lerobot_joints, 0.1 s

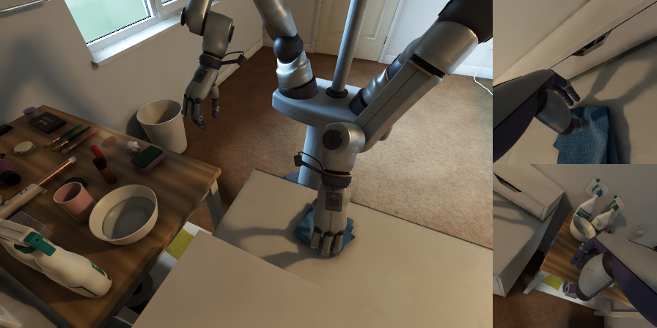R joints 7 14 115 127 -16 -144, 477 -261 915, 0 0 -100, 100 -5 0, 44, tips 17 21 137, 25 82 138, 5 81 138, -15 82 133. L joints -6 46 116 -117 37 132, 597 165 782, 0 0 -100, -93 -36 0, 38, tips 17 -24 137, 25 -79 138, 6 -79 138, -14 -80 134. Camera 924 191 1358, -56 -40 -73, -54 84 -5
{"right_j1.pos": 7.1, "right_j2.pos": 14.1, "right_j3.pos": 115.2, "right_j4.pos": 126.9, "right_j5.pos": -16.2, "right_j6.pos": -144.0, "right_grip.pos": 42, "right_thumb_x.pos": 16.8, "right_thumb_y.pos": 20.9, "right_thumb_z.pos": 136.9, "right_index_x.pos": 25.2, "right_index_y.pos": 81.6, "right_index_z.pos": 138.0, "right_middle_x.pos": 5.5, "right_middle_y.pos": 81.5, "right_middle_z.pos": 137.6, "right_ring_x.pos": -14.6, "right_ring_y.pos": 82.0, "right_ring_z.pos": 133.4, "left_j1.pos": -6.0, "left_j2.pos": 46.1, "left_j3.pos": 116.0, "left_j4.pos": -117.0, "left_j5.pos": 37.0, "left_j6.pos": 132.1, "left_grip.pos": 36, "left_thumb_x.pos": 16.9, "left_thumb_y.pos": -24.3, "left_thumb_z.pos": 136.8, "left_index_x.pos": 25.0, "left_index_y.pos": -79.0, "left_index_z.pos": 138.1, "left_middle_x.pos": 5.5, "left_middle_y.pos": -78.5, "left_middle_z.pos": 138.1, "left_ring_x.pos": -14.3, "left_ring_y.pos": -79.5, "left_ring_z.pos": 133.5}

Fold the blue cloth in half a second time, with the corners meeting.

{"right_j1.pos": 7.1, "right_j2.pos": 14.1, "right_j3.pos": 115.2, "right_j4.pos": 126.9, "right_j5.pos": -16.2, "right_j6.pos": -144.0, "right_grip.pos": 42, "right_thumb_x.pos": 16.8, "right_thumb_y.pos": 20.3, "right_thumb_z.pos": 137.1, "right_index_x.pos": 25.0, "right_index_y.pos": 81.7, "right_index_z.pos": 138.0, "right_middle_x.pos": 5.5, "right_middle_y.pos": 81.6, "right_middle_z.pos": 137.6, "right_ring_x.pos": -15.1, "right_ring_y.pos": 82.0, "right_ring_z.pos": 133.4, "left_j1.pos": -6.3, "left_j2.pos": 43.6, "left_j3.pos": 116.2, "left_j4.pos": -114.6, "left_j5.pos": 34.2, "left_j6.pos": 126.6, "left_grip.pos": 36, "left_thumb_x.pos": 16.7, "left_thumb_y.pos": -24.4, "left_thumb_z.pos": 136.7, "left_index_x.pos": 25.2, "left_index_y.pos": -79.2, "left_index_z.pos": 138.2, "left_middle_x.pos": 5.5, "left_middle_y.pos": -78.6, "left_middle_z.pos": 138.0, "left_ring_x.pos": -14.6, "left_ring_y.pos": -79.7, "left_ring_z.pos": 133.3}
